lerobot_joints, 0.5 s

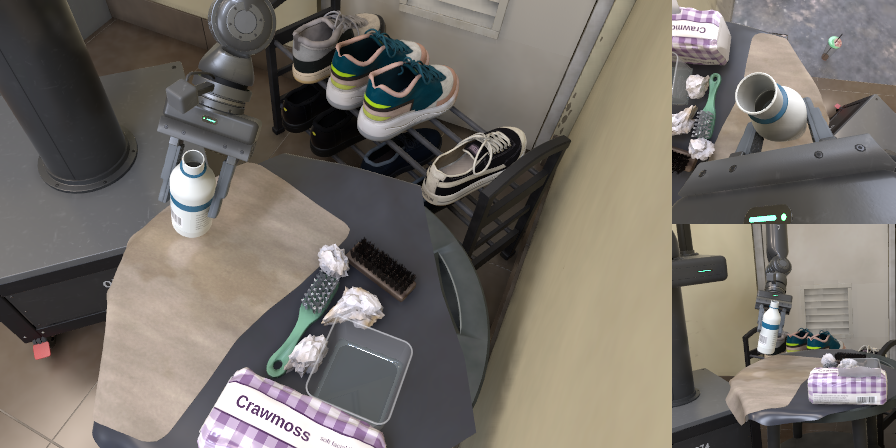R joints -85 73 -38 121 -15 10 -74, 432 198 604, 46 -49 -74, -48 -84 25, 52. Camera 892 230 1151, -55 19 -81, 32 95 1
{"j1.pos": -84.7, "j2.pos": 73.2, "j3.pos": -38.1, "j4.pos": 120.6, "j5.pos": -15.3, "j6.pos": 9.6, "j7.pos": -74.3, "grip.pos": 47}

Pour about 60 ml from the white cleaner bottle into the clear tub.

{"j1.pos": -65.8, "j2.pos": 67.7, "j3.pos": -28.4, "j4.pos": 104.7, "j5.pos": -24.1, "j6.pos": 28.0, "j7.pos": -99.0, "grip.pos": 38}
